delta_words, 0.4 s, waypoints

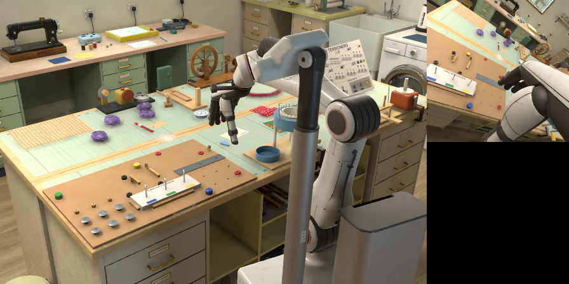R 35 721 1525, 0 100 0, -41 0 91, 136, tips 21 -15 175, 30 148 177, 6 149 178, -18 150 173, -40 147 146. Base. Camera 1042, 0 45 89, 100 0 0

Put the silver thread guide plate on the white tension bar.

R close 11i495500500m500455488r500463496l501483505
